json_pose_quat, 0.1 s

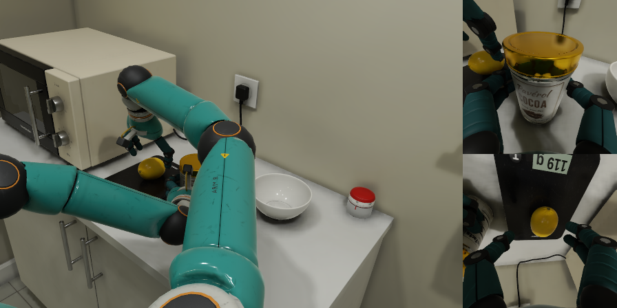R 734 -139 99, 34 -8 -94, 55 83 13, 81, tips 0 -50 145, 12 48 147, -12 47 147. L 652 -249 67, 95 -18 -26, -18 -98 -1, 70, tips 0 45 145, 12 -42 146, -12 -42 146. Camera -133 -218 600, 86 -12 -49, -11 -99 6
{"right": {"position": [0.734, -0.139, 0.099], "rotation": [0.177, 0.295, 0.939, 0.014], "gripper": 0.081, "thumb": [0.000, -0.050, 0.145], "index": [0.012, 0.048, 0.147], "middle": [-0.012, 0.047, 0.147]}, "left": {"position": [0.652, -0.249, 0.067], "rotation": [0.054, 0.789, -0.075, 0.607], "gripper": 0.070, "thumb": [0.000, 0.045, 0.145], "index": [0.012, -0.042, 0.146], "middle": [-0.012, -0.042, 0.146]}}

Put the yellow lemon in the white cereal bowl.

{"right": {"position": [0.740, -0.135, 0.082], "rotation": [0.179, 0.295, 0.938, 0.018], "gripper": 0.073, "thumb": [0.000, -0.044, 0.146], "index": [0.012, 0.043, 0.147], "middle": [-0.012, 0.042, 0.147]}, "left": {"gripper": 0.055, "thumb": [0.000, 0.008, 0.135], "index": [0.012, -0.011, 0.140], "middle": [-0.012, -0.013, 0.140]}}
